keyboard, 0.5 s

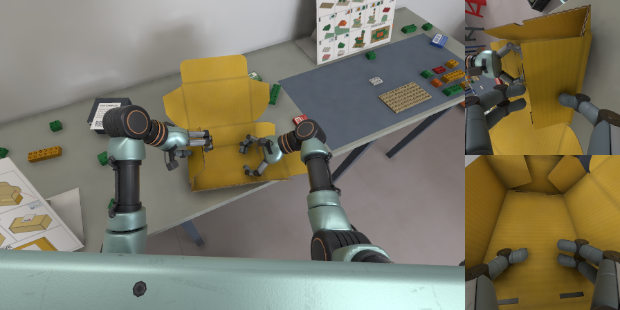R 34 672 372, -79 61 0, -13 -16 98, 40, tips 0 -29 129, 12 28 131, -12 28 130. L -96 568 347, 52 83 23, -84 54 -3, 45, tips 0 31 129, 12 -31 131, -12 -31 131. Base. Head 2 60. Camera 683, 0 86 50, 100 0 0

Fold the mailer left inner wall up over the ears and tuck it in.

R> a1 thumb 0 -1 0 L> a104 f17 s17 i1 e1 l2 z33 thumb 0 18 17 index 0 -15 16 middle 0 -16 16
